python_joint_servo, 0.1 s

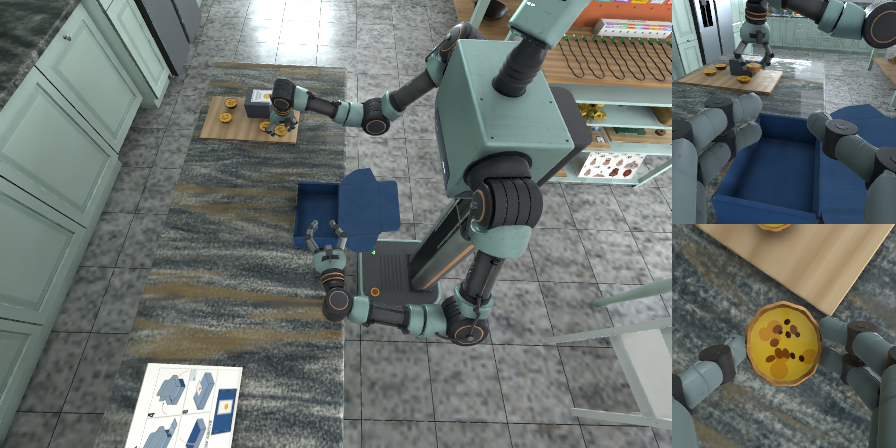R joints 32 3 78 -12 -98 141, 615 -319 1014, 18 -26 -95, -82 -58 0, 48, tips 0 -34 145, 12 32 146, -12 31 146. L joints -7 32 105 114 -73 7, 428 153 1129, 18 -98 -10, -98 -17 -2, 32, tips 0 25 145, 12 -24 146, -12 -24 147. Torso joints 871. Base. Camera 411 539 1910, -2 -45 -89, -100 -2 3
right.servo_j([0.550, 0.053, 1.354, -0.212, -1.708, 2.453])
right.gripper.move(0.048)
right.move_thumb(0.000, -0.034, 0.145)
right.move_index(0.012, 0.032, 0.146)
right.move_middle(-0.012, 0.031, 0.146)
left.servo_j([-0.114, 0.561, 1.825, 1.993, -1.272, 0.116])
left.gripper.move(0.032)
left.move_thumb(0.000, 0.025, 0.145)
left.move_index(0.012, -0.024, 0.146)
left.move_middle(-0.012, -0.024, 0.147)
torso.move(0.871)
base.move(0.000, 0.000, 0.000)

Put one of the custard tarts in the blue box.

right.servo_j([0.580, -0.086, 1.292, -0.363, -1.720, 2.608])
right.gripper.move(0.033)
right.move_thumb(0.000, -0.030, 0.145)
right.move_index(0.012, 0.030, 0.146)
right.move_middle(-0.012, 0.028, 0.145)
left.move_middle(-0.012, -0.023, 0.146)
base.move(0.000, 0.000, 0.001)
